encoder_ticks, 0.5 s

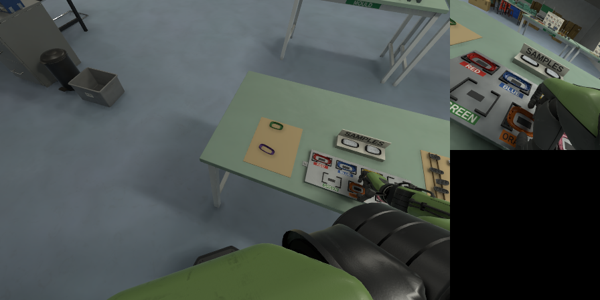R joints -47 65 75 -6 100, 239 -608 12, 8 9 -99, 76 -65 1, 30, tips 16 16 107, 16 78 108, 6 44 73, -10 40 65. Torso joints 788. Base. Camera 117 -21 747, 52 -16 -84, -29 -96 0
1512,2785,2903,1982,3187,30,16,16,107,16,78,108,6,44,73,-10,40,65,788,0,0,2048

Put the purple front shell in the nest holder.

1462,2839,2931,1974,3254,30,15,16,107,16,78,108,7,44,74,-10,40,65,788,0,0,2048
